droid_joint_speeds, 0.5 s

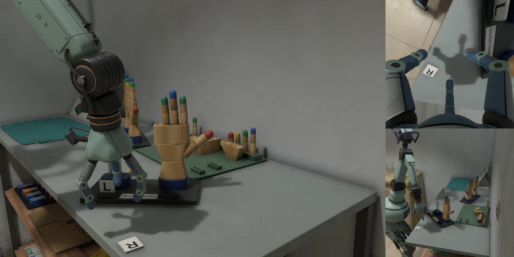R joints 43 15 122 25 39 -64, 306 -240 85, 11 12 -99, 99 3 12, 84, tips 0 -56 147, 40 23 146, -41 23 146. Torso joints 252. Base. Camera 24 -882 372, 59 78 -22, 79 -61 -3

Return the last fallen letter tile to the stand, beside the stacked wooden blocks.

[0.03, 0.05, -0.05, -0.10, -0.01, 0.74, 0.61, 0.000, 0.034, -0.017, -0.012, -0.007, -0.016, 0.012, -0.007, -0.016, 0.000, 0.000, 0.000, 0.000]
